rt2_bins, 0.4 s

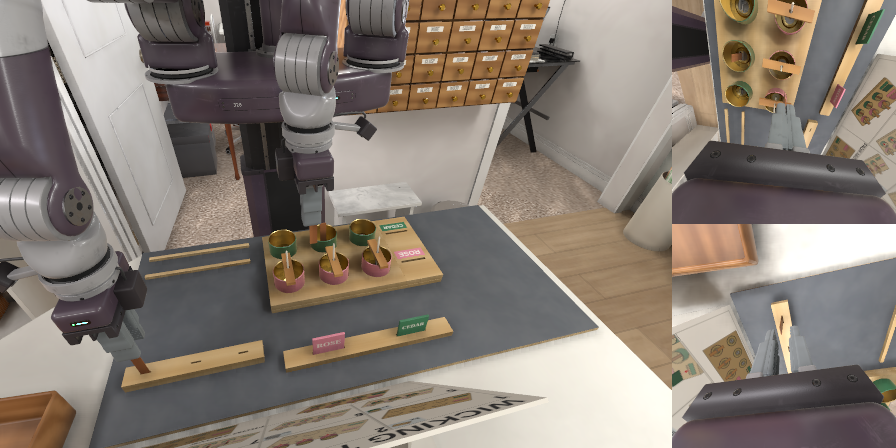R 474 -278 99, 0 1 -100, -100 1 0, 19. L 363 -5 184, 0 0 -100, 100 1 0, 0. Base. Camera 796 -77 513, -76 20 -62, 24 97 1

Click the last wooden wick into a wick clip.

0 128 128 128 128 128 128 203 82 183 116 128 128 126 255 128 128 128
